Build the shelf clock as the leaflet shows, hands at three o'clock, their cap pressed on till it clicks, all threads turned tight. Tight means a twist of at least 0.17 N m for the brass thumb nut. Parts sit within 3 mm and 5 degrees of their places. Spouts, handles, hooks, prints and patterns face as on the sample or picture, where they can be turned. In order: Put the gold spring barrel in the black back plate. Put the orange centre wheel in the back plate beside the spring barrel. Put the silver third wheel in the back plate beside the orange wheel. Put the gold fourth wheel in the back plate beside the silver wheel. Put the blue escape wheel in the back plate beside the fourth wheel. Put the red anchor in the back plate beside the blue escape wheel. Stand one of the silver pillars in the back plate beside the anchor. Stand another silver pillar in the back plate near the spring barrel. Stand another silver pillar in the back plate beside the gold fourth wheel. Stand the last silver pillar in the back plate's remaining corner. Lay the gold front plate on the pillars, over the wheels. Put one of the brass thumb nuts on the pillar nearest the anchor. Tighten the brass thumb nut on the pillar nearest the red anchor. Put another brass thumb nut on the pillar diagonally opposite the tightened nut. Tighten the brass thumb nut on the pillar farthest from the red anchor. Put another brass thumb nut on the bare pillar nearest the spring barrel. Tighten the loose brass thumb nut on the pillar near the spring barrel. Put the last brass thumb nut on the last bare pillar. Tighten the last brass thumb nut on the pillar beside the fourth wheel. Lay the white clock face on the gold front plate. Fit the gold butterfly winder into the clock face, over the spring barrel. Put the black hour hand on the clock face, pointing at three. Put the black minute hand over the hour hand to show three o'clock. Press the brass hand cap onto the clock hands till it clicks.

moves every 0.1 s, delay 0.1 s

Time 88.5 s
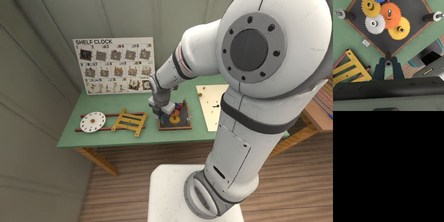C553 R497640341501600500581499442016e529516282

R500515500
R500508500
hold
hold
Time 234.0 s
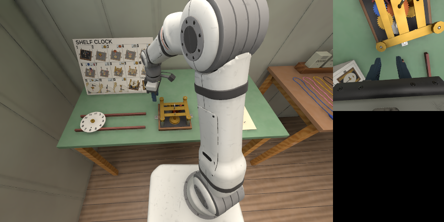C553 R485634371501600500485500401034e520523302

R449506485500481500500
R450506485499482501500
R449506486499482501500
R449506486500482500500
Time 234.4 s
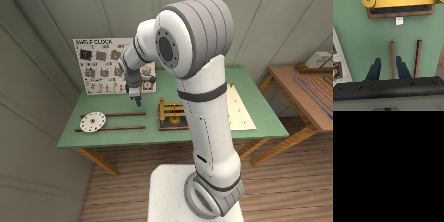C553 R463637365501600500512500401034e510526303

R449506486500482500500
R450506485500482501500
R450506486500481501500
R449506486500481501500
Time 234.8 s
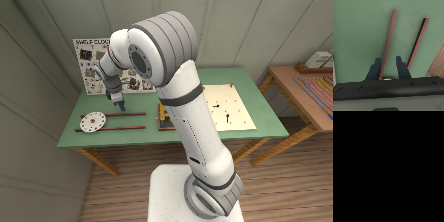C553 R441639358501600500538499408034e498531304

R449506486500482500500
R450506485500482500500
R450506485500482500500
R453506487500483501500
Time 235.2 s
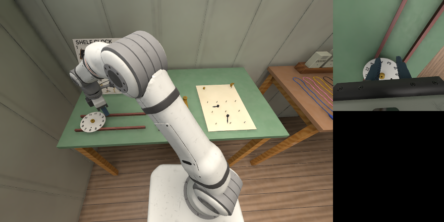C553 R420642352501600500562499421034e485539304

R458507489499485501500
R473511492499490501500
R487515496500495500500
R496510499
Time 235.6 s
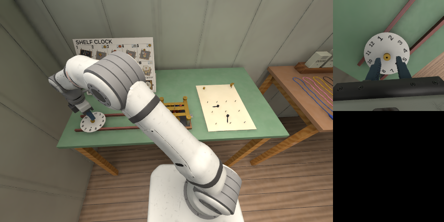C553 R403646348501600499577499436034e475548304

hold
R500500500
hold
hold
hold
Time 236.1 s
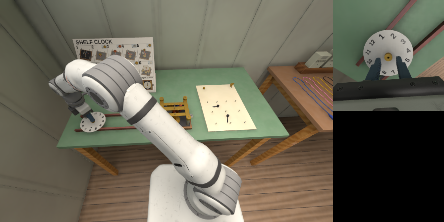C553 R402648347501600500578499437034e473549304

R500506500
R500512500
R500514500
R500512500500500501500
hold
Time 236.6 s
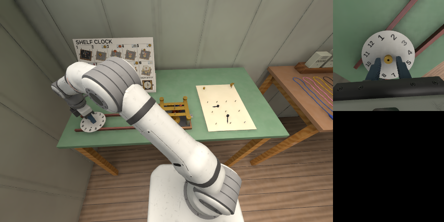C553 R402652347501600500578499437034e472551304

R500503500
hold
R500500500500500500466
hold
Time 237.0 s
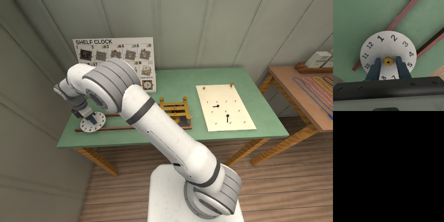C553 R402654347500600500578499437034e472551305

hold
hold
hold
hold
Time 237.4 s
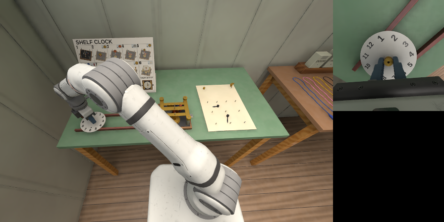C553 R402654347500600500578499437020e472551305

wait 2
R504490500
R510480500
R525477502
R539479504
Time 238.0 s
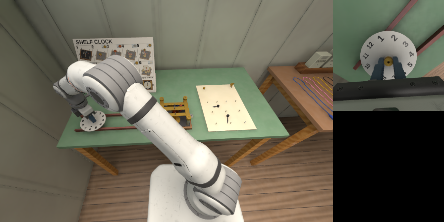C553 R404650347500600500578499437020e474549304

R549483505
R551485505
R552487505
R552487505
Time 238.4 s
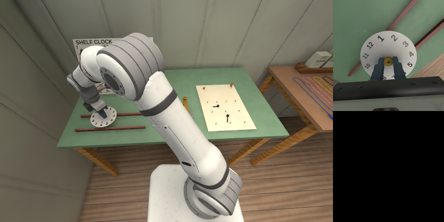C553 R422643349500600500578500437020e487537302

R552487505
R551487505
R551487505
R552486505
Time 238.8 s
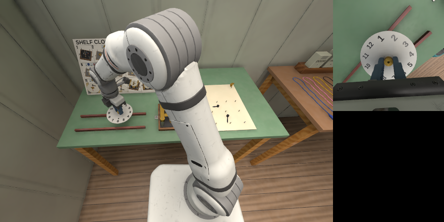C553 R444638351500600499578500437020e502527299

R552486505
R552487505
R551487505
R551487506
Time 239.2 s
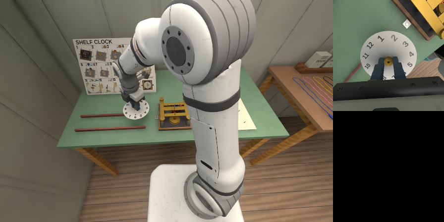C553 R466632354500600499578500437020e515521294

R552487506
R552487505500500499500
R551487505
R551487506
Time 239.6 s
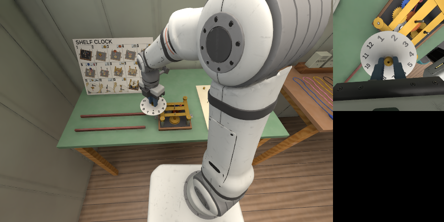C553 R488627356500600499578500437020e526517288

R549490506
R543495505
R529505503
R515513502
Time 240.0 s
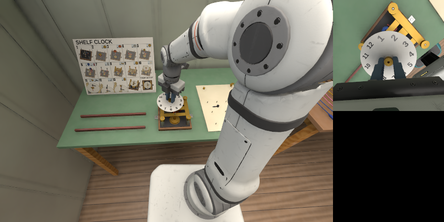C553 R508623358500600499578500437020e533515283

R505511501
hold
hold
hold
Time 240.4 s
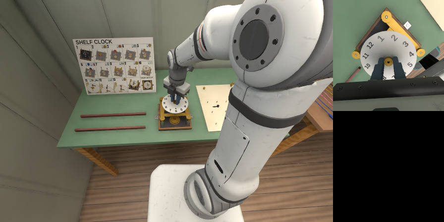C553 R512627358500600499578499437020e533516284

hold
hold
hold
R500500500
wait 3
R500503501
R500507501
R500509500
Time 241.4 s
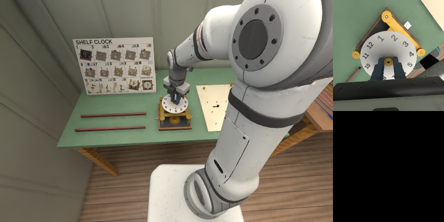C553 R512628358500600499578499437020e533516285

R500509500
R500510500
R500512500
R500513500
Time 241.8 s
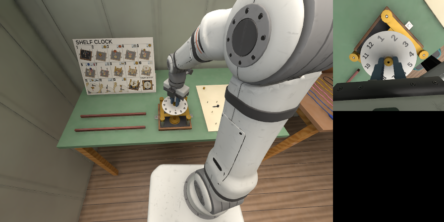C553 R512632358500600499578499437020e532516288

R500513500
R500513500
R500511500
R500506499
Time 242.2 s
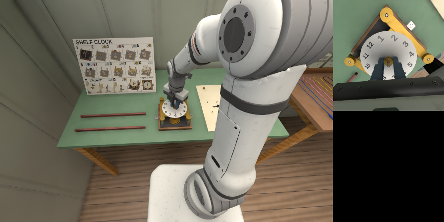C553 R512638358500600499578499437020e531518291

hold
hold
hold
R500500500500500500510
R500500500500500500508
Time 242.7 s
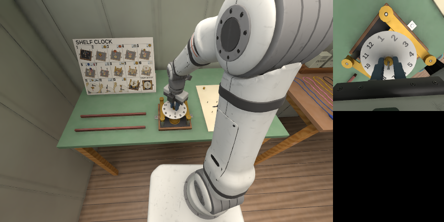C553 R512639358500600499578499437020e531518292

hold
hold
hold
hold
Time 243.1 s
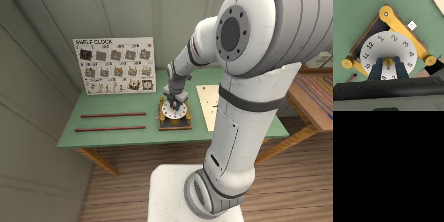C553 R512639358500600499578499437028e531518292

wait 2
R500488500
R501477501
R504472502
R508475505500501500497
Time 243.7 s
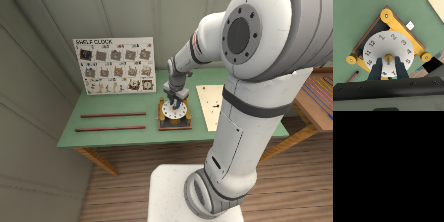C553 R513633359500600499578499437028e532517289

R520486513500502500500
R533499521500503500500
R542507527500504500500
R546507529500504499500
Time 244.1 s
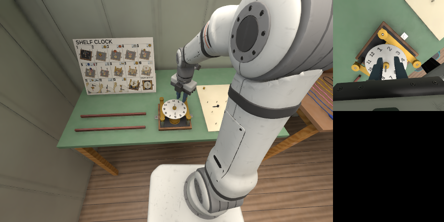C553 R523629365500600499576500435025e535517289

R547507528500504499500
R548507529500504500500
R548508530500504500500
R547507529501504499500
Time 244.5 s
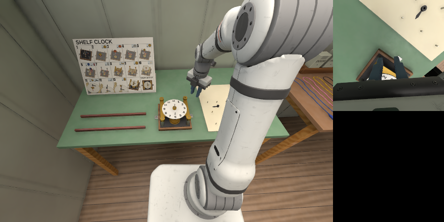C553 R543632377499600499572500430025e540520300

R547507529501504499500
R547507529500504499500
R547508530500504499500
R547507530500504499500
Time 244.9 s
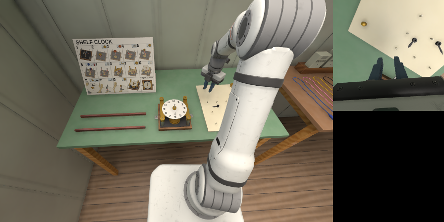C553 R563635390500600499567499426025e547526311

R547507529501504500500
R547507529501504500500
R546507529500504499500
R546507529500504499500
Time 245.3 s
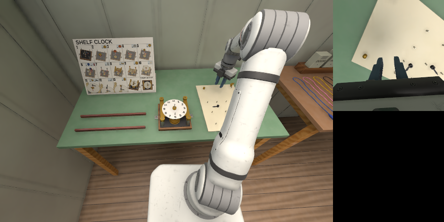C553 R583638402499600499563500422025e557534323

R547507529500504500500
R547507529501504500500
R544507527501504499500
R539508524500504499500
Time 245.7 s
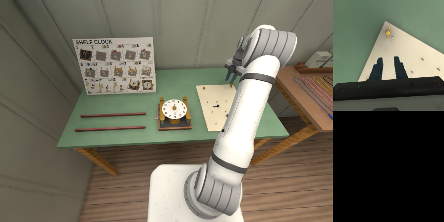C553 R602642415499600499558499419025e567547334

R526512516
R513515508
R504510503
hold
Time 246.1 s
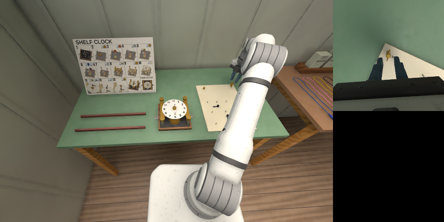C553 R612647420500600498556499417025e574559341

hold
hold
hold
hold
R500506499501501500500
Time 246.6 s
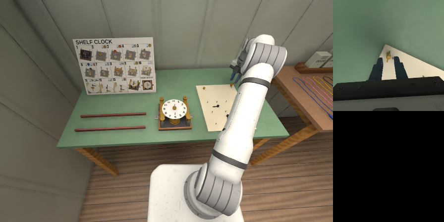C553 R612647421500600499556499417025e574560341

R500513499
R500516500
R500514500
R500509500
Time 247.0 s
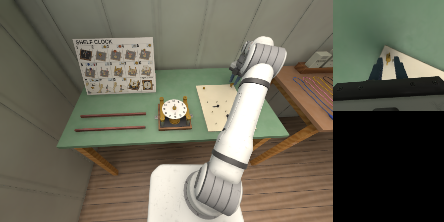C553 R612652421500600500555500417025e575561341

hold
R500500500
R500499500500500500475
hold
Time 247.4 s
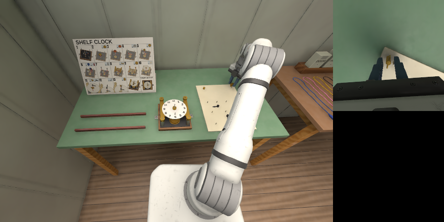C553 R612654421500600500555500417025e575561342

hold
hold
hold
hold
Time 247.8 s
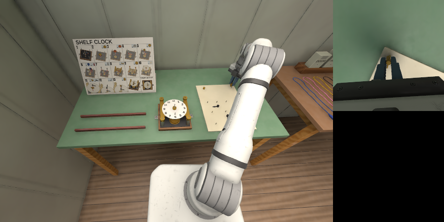C553 R612654421500600500555500417010e575562342

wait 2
R499489499
R496478497
R486472490500501500500
R475474481500502500500
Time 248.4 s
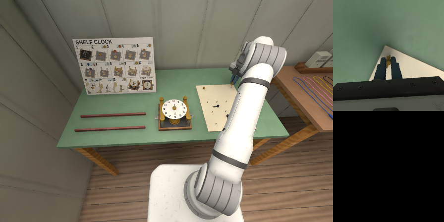C553 R611649420500600500555500417010e574559341

R465481474500502500500
R458488470500503501500
R456492468499503501500
R456492468499502500500
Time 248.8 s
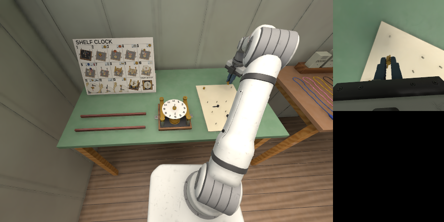C553 R598641410500600500552500415010e566544331

R456491468500502500500
R456491468500503500500
R456492468499503501500
R456493469499503501500
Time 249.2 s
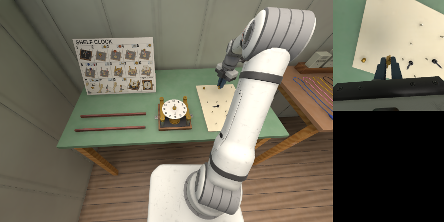C553 R579638397501600500549500413010e556532320

R456492469500503500500
R456491468500502500500
R457492468500502501500
R457493469499503501500
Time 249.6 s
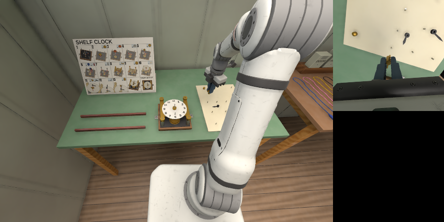C553 R560635383501600500546500411010e547523307

R456492469499503500500
R456492468499503500500
R456492468
R456492468500502501500
